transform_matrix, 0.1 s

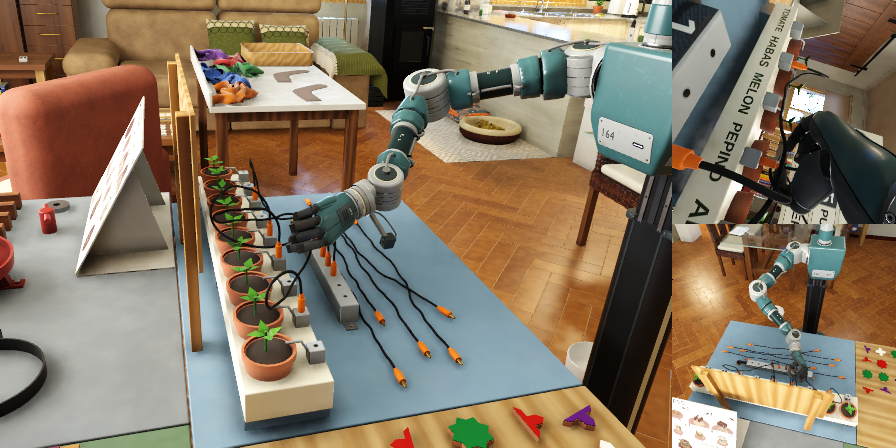R 747 -75 929, 85 -35 -39, 41 91 9, 11, tips 18 28 108, 17 65 108, 6 44 73, -10 40 65, -21 39 59. Base. Camera 998 841 1414, -32 -85 -42, -94 33 5
matrix: -0.322 0.412 0.852 0.747 0.241 0.906 -0.347 -0.075 -0.915 0.094 -0.391 0.929; gripper: 0.011; thumb: 0.018 0.028 0.108; index: 0.017 0.065 0.108; middle: 0.006 0.044 0.073; ring: -0.010 0.040 0.065; little: -0.021 0.039 0.059
base: 0.000 0.000 0.000

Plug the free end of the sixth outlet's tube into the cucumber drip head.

matrix: -0.388 0.460 0.798 0.731 0.346 0.876 -0.337 -0.068 -0.854 0.145 -0.499 0.965; gripper: 0.013; thumb: 0.018 0.026 0.107; middle: 0.006 0.044 0.074; ring: -0.010 0.040 0.066
